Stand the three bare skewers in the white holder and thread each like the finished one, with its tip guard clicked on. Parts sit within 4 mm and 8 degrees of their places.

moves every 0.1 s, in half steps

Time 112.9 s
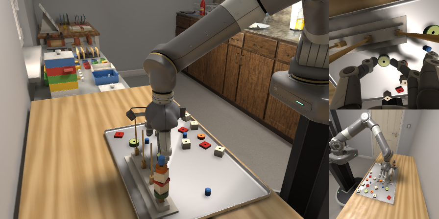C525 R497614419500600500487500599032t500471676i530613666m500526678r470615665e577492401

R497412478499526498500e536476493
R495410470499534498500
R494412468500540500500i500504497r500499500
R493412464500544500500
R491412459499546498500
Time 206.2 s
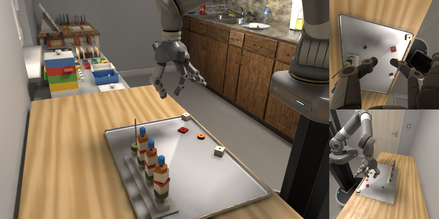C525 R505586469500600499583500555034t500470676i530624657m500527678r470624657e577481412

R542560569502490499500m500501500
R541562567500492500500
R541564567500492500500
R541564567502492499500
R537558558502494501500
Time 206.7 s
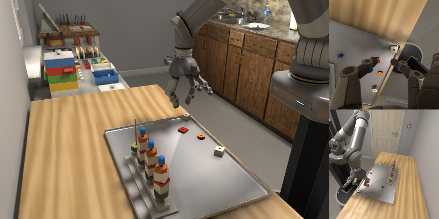C525 R517604488501600499578500563035t500470676i530625657m500528678r470625657e566482421

R531546545501496502500
R520526530
R508510512502498499500
hold
hold
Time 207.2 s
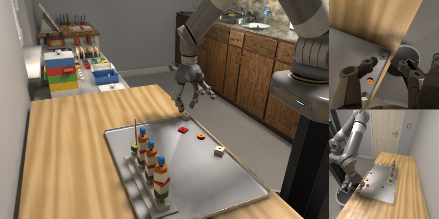C525 R521611494500600500576500565035t500470676i530625657m500528678r470625657e562483426

R500502500
R501518502500496500500
R501534504500490500500
R503532503
R503522503500498500500t500505500m500495500
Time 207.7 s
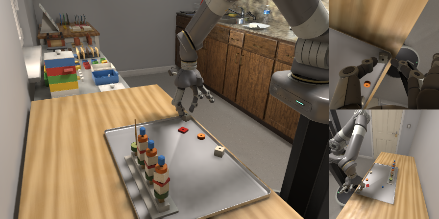C525 R521616495500600500573500568035t500470676i530625657m500528678r470625657e559485427

R503516503t500506500
R502516501t500506500m500495500
R502510501t500499500m500495500
Rm500495500
Rm500495500
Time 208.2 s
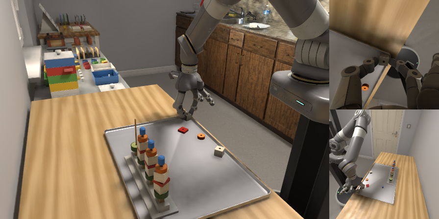C525 R522619496500600500573500568025t500473676i530625657m500522678r470625657e557487428

Rt500505499i500499501m500498499r500499501
R499498498t500507498i500494505m500497498r500494505
R497474497i500493506r500493506
R495448491i500492506m500495499r500492506e531476486
R482440470500504500500i500492506r500492506e541480469
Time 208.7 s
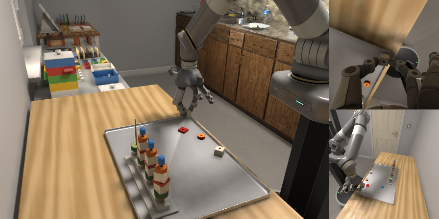C525 R522614495500600500573500568023t500476675i530618662m500521678r470618662e560484427

R467444445500508500500i500492506r500492505e543488457
R457452427500510500500i500493505m500495498r500493505e539498450
R453460422500510500500
R453464422500510500500
R453466422500512500500
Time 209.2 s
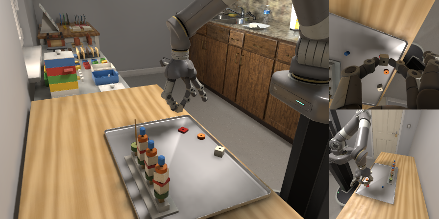C525 R510601476500600501579500561022t500476675i530609669m500521678r470609669e571484414

R453466420498512501500
R453466420498510501500
R454464424499510498500
R453464422498510501500
R453464422498510501500
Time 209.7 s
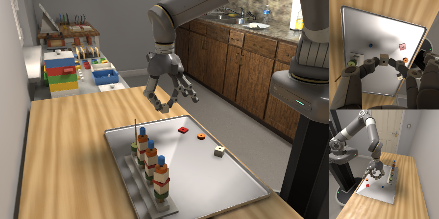C525 R497590454500600500585500552022t500476675i530609669m500521678r470609669e576487405

R456466424500510500500
R453466422498510501500
R453464422498512501500
R454464424500512500500
R456466426498510501500
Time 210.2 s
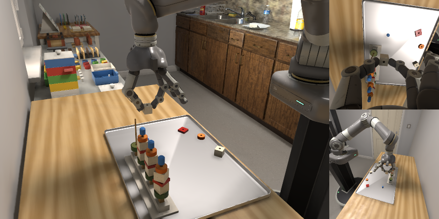C525 R484580432500600501591499542022t500476675i530609669m500521678r470609669e576493400

R464472438498508501500
R471478454498506501500
R484490476
hold
hold
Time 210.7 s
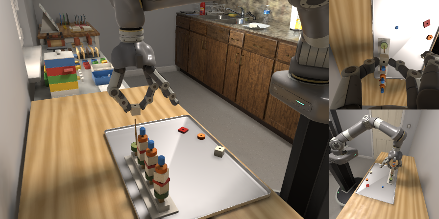C525 R478576421500600500593499538022t500476675i530609669m500521678r470609669e574496400

hold
R498512507501488502500
R496526514501476502500
R496528514500482500500
R498524507
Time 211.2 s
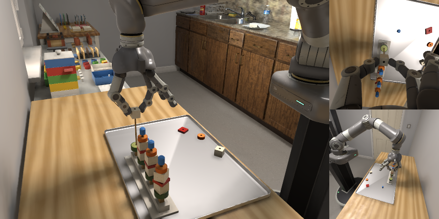C525 R477580424500600500588500548022t500476675i530609669m500521678r470609669e572496401

R500530500500498500500
R500538500
R500556500e493530485
R500570500e490538482
R501572498e489538485
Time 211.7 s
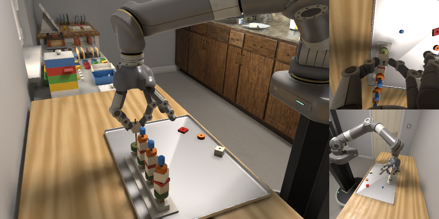C525 R477594423500600500587500549022t500476675i530609669m500521678r470609669e570502398

R501562502t500502500m500496499r500499500
R501544502t500501500m500499500r500499500
R500524500t500499500m500501500r500501500
R500510500t500498500m500502500r500501500
Rt500496500m500503500
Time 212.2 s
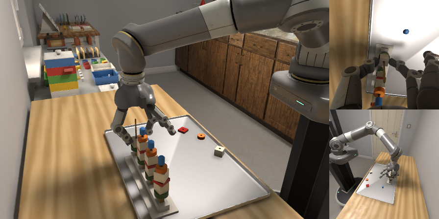C525 R477604423500600500587500549024t500474676i530609669m500522678r470609669e568508396

Rm500503500
Rt500498500i500503498m500503500r500503498
R500494500t500497500i500509494m500504500r500509493
R501466502t500497500i500512491m500505500r500512491
R500436500i500511492r500511492
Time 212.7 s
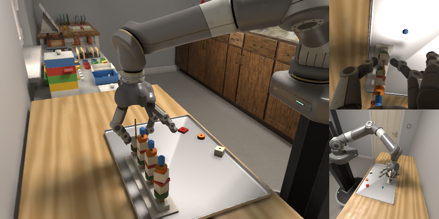C525 R477601424500600500587500549034t500470676i530616664m500527678r470616664e569506397

R500412500i500507494m500502500r500507494
R503404503i500504496r500504496
R517416522500496500500
R536442541499490498500i500502498
R550488560499486498500r500501499
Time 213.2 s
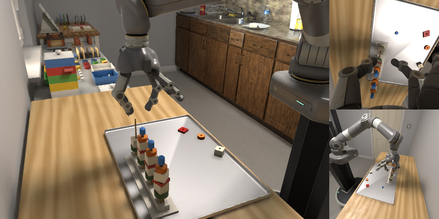C525 R481579428500600500585500552037t500469676i530624657m500529678r470624657e575492402

R557532570500484500500
R560552572500484500500e516484504
R560552572500486500500
R560550572502486499500
R560550574502484499500
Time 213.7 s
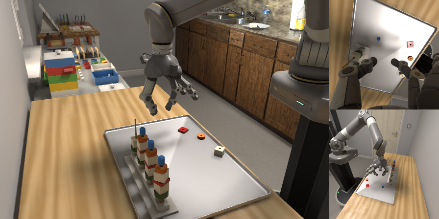C525 R498591448499600499576501564037t500469676i530625657m500529678r470624657e579486405

R560550572500484500500
R560552572500486500500
R558552572502486499500
R553554565502486499500
R537556545502490499500
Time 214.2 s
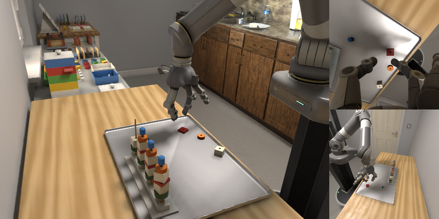C525 R514606468499600499566501575037t500469676i530625657m500529678r470624657e575482413

R520554523
R509534508
R502510501500500500500
hold
hold
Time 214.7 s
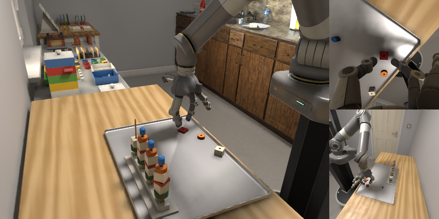C525 R517614471499600499564501577037t500469676i530625657m500529678r470624657e570484414

R498518501502498499500
R498534501500496500500
R500534500
R501524502500498500500t500504500m500496500
R500518500t500505500m500495500
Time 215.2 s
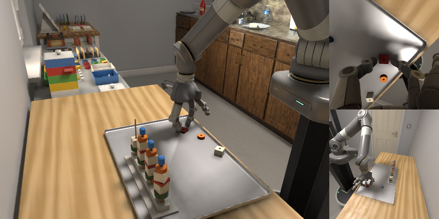C525 R517621471500600499563501578036t500469676i530625657m500529678r470624657e566488415

R500514500t500505500m500495500
R500508500t500505500m500495500
Rt500505500m500496500
Rt500505500m500496500
Rt500501500m500499500
Rt500501499i500497503m500498499r500498502
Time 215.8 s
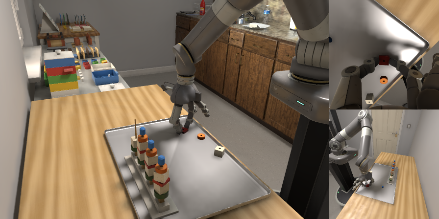C525 R517622471499600499563501578026t500474676i530625657m500524678r470624657e565488415

R501504502t500502499i500496504m500497499r500497503
R500500500i500495504r500497503
R500498500i500495504r500495504
R500496500
R500492500
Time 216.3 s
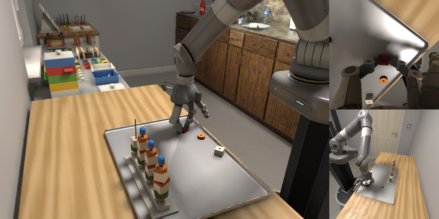C525 R517622471499600499563501578025t500474676i530618662m500523678r470619661e566488415

R500486500i500499501r500498502
R500464500
R497440497500502500500
R486422481500506500500e544474486
R472420463500510500500
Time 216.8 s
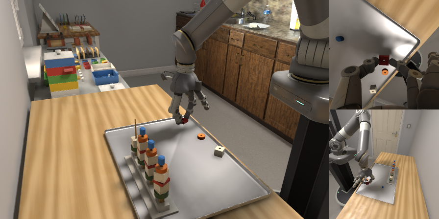C525 R515609469499600499564501577025t500474676i530618663m500523678r470617663e573482414

R458430444501516498500
R448444432499520498500
R442454428500520500500
R442454426500522500500
R444454425500522500500
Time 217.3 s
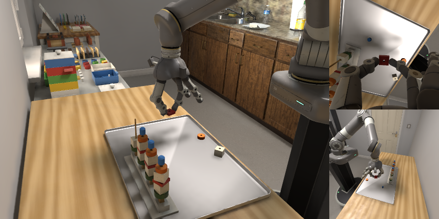C525 R501592451499600500577500563025t500474676i530617663m500523678r470617663e580485405

R444454425498520501500
R442454426498520501500
R442456428500520500500
R444456427498522501500
R445460429498520501500
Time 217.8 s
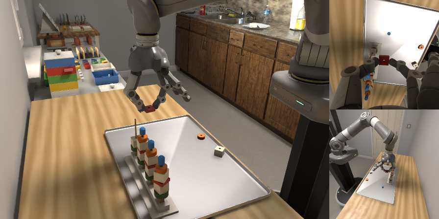C525 R485580430500600500589500546025t500474676i530617663m500523678r470617663e578492400

R456480445498514501500
R470502463498510501500
R486506481498506501500
hold
R501500502
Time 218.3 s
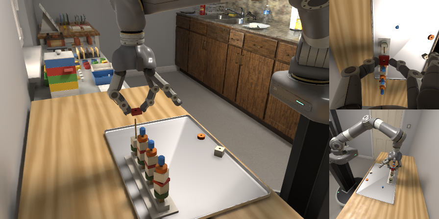C525 R478578421500600500593500538025t500474676i530617663m500523678r470617663e574496400

hold
hold
hold
R497514509
R493528517
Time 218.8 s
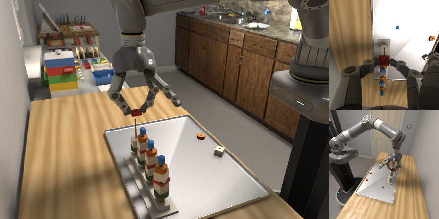C525 R478580422500600500593500538025t500474676i530617663m500523678r470617663e573497400

R494530514
R498528507
R502536499
R502548499
R500560500
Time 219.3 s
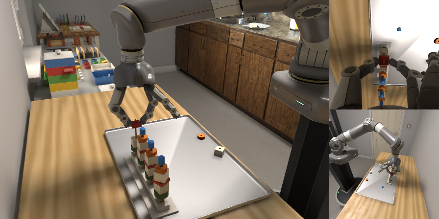C525 R477591424500600500593500538025t500474676i530617663m500523678r470617663e571501398

R498562501m500498500e493538483
R500546500t500501500m500499500
R502528499t500499500m500501500
R502510501t500497500m500502500
Rt500496500m500504500
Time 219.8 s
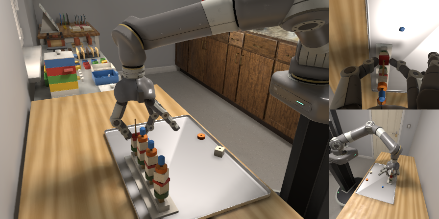C525 R477600424500600500593500538028t500473676i530617663m500525678r470617663e569507396

Rt500496500
Ri500504497r500504497
R498494501i500505496r500506495
R498470501i500505496m500501500r500505495
R500440500i500503497r500504497
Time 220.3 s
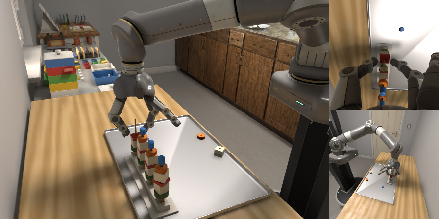C525 R477595424500600500593501538035t500470676i530623659m500528678r470622659e570506397

R504414501i500502498
R511406503500498500500i500501499
R540438507500488500500i500505496
R571478512502478499500
R587516511502476499500i500502498
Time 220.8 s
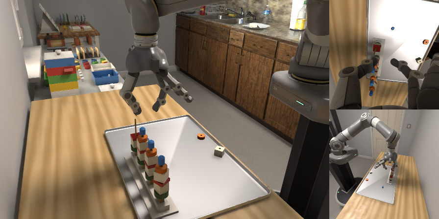C525 R488580425499600500588501548035t500470676i530625657m500528678r470624657e580492399

R591540512499476498500r500500499
R592550514501474498500
R590552514502474499500r500501499e557482489
R591552512502474499500
R591550512501474498500
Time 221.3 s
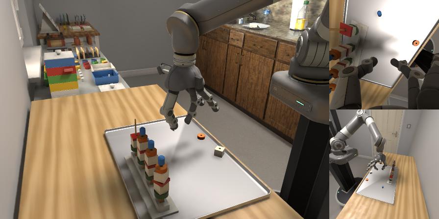C525 R514594429499600500573501569035t500470676i530625657m500528678r470625656e597485396

R590550514501476498500
R590550514501476498500
R591550512501474498500
R587548511500476500500
R572542511500480500500
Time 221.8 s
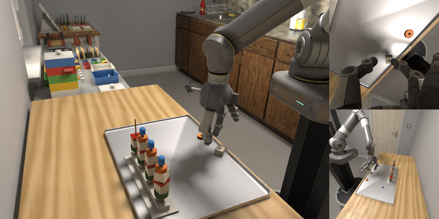C525 R539608432499600500555501584035t500470676i530625657m500528678r470625657e609478399

R555530510501484498500
R530516503
R509504501
R500500500500500500500
R498500501
hold
R500502500
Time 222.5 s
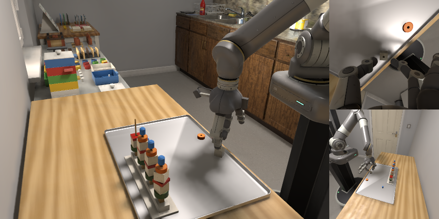C525 R544611433500600500550500587035t500470676i530625657m500528678r470625657e611477400

R499520498500502500500
R497536497
R494532495500502500500
R497522497t500504500m500496500
R501516496t500505500m500495500
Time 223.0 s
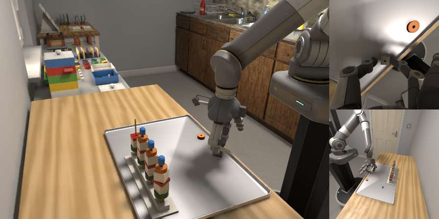C525 R544618432500600500551500586034t500470676i530625657m500527678r470625657e606481397

R499514498t500505500m500495500
R499510498t500505500m500495500
Rt500505500m500495500
Rt500501500m500499500
Rt500502499i500496504m500495498r500496504
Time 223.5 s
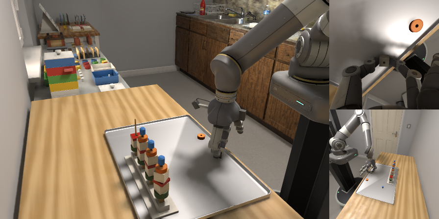C525 R544620432500600500551500586024t500476676i530625657m500523679r470625657e605482396

R498496501i500493506r500493506
R496470501t500504499i500493506m500493498r500493506
R489444499500502500500i500494505m500494499r500494505
R465434494500510500500i500494504m500495499r500493505
R434438489500520500500i500496503r500495504
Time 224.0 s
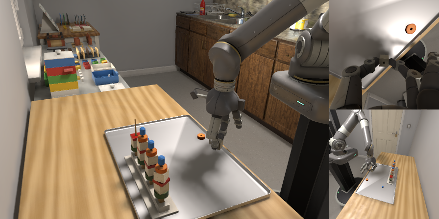C525 R540610431499600500554501584022t500476676i530616665m500521678r470616664e609478399

R417446488499524498500i500497502r500496503
R410450488500524500500i500496503r500497502
R410452486500526500500r500499501
R410454486500526500500
R410456486500524500500
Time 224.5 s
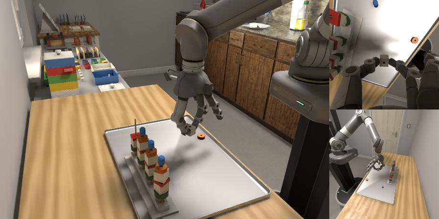C525 R516596427500600500573500569021t500476676i530610668m500521678r470613667e599484396

R410454486500524500500r500502498
R410454486499526502500
R410454486499526502500
R412454487500524500500e441532506
R414456487500524500500
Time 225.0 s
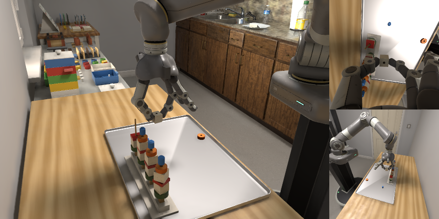C525 R490583424501600501587499549021t500476676i530610669m500521678r470609669e583492397

R428464489499520502500
R445472492499514502500
R472484496499508502500
hold
hold
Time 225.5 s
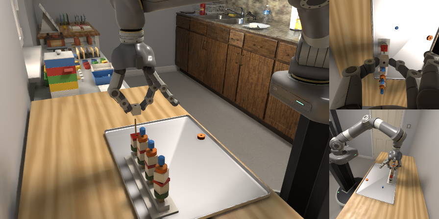C525 R478576422500600501593500538021t500476676i530610669m500521678r470609669e574496400

hold
R496514507
R494528514
R495530512
R497524505
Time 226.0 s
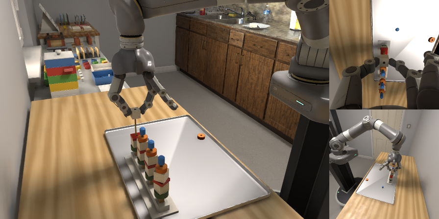C525 R477581424500600500593500538021t500476676i530610669m500521678r470609669e572498400

R500530500
R499540498
R500552500
R502556501m500496499r500505497
R500542500t500501500m500499500r500502499
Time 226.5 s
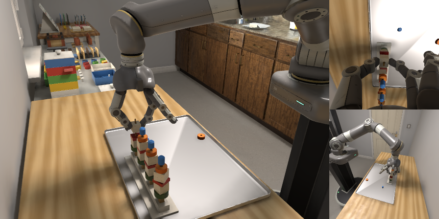C525 R477593424500600500593500538021t500476676i530610669m500521678r470610669e570503398

R500524500t500499500m500501500r500499500
Rt500498500m500502500
Rt500496500m500503500r500498502
R500500500t500495500m500504500r500501500
Rt500497500i500503498r500503498
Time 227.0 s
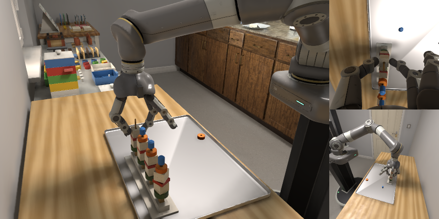C525 R477596424500600500592500538029t500473676i530610669m500525679r470609669e570505397

Rt500500499i500508494m500500499r500509494
R500480500t500498500i500511492m500503500r500511492
R500452500i500510492r500511491
R505426503500498500500i500507494r500507494
R512410507499494498500i500504496m500501500r500505496
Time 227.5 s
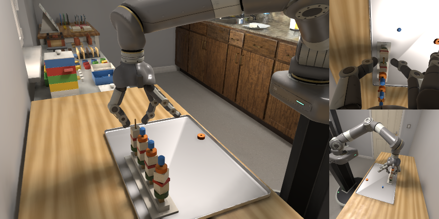C525 R478587424500600500592500538034t500470676i530622659m500528678r470620661e572500399

R532434522499482498500t500499500e529450514
R560484540500464500500
R576522550500456500500i500501499
R578540551500456500500
R578546551501456498500
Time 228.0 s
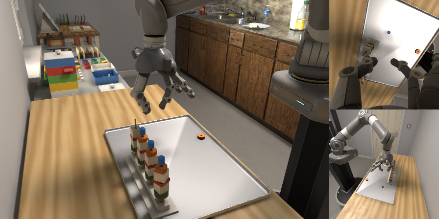C525 R493583434499600499575501566035t500470676i530624657m500528678r470625657e583485403

R578546549501456498500
R578546549502456499500
R578546549502456499500
R576546550502456499500
R576546550502458499500
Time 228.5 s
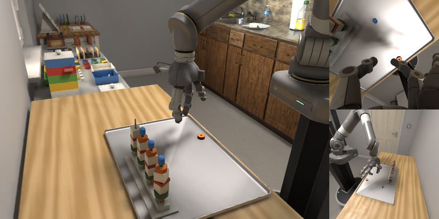C525 R515597448499600500540500592035t500469676i530624657m500528678r470625657e590474411

R576546550499458498500
R575548548499458498500
R557552537502468499500
R532554522502482499500
R513540509
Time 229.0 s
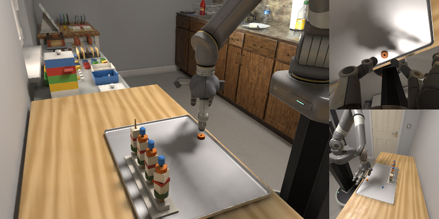C525 R532611459500600500508500600036t500469676i530624657m500528678r470625657e586468421

R503518503
R501502502500500500500
hold
hold
hold
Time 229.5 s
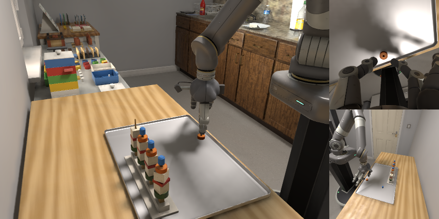C525 R532613460500600500508500600036t500469676i530624657m500528678r470625657e584469421

R499518498
R499536498
R498534501e476522491
R501524502t500504500m500495500e483516493
R502518499501500502500t500505500m500494500
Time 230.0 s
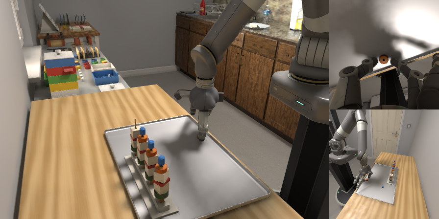C525 R532621459500600500508500600032t500471676i530624657m500526678r470625657e579474420

R500514500t500505500
R500508500t500505500m500494500
Rt500505500m500494500
Rt500502500m500498500
Rt500502499i500498502m500496498r500498502
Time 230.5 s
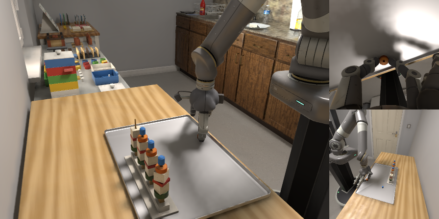C525 R532622459500600500508500600024t500475676i530624657m500522679r470625657e578474420

R500500500i500496504r500496504
R498472499t500503499i500494505m500494498r500495504
R490442495500504500500i500493506m500495499r500496503
R470430476500520500500t500504499i500494504r500497503
R444434461500534500500i500495504m500496499r500495504
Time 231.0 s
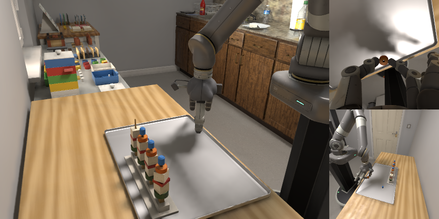C525 R527610456499600500518500598023t500475676i530615664m500521678r470619662e585471418

R428440451501540498500
R425444448499542498500r500498502
R423446446500544500500r500499501
R423448448500544500500
R423448446500544500500r500502498
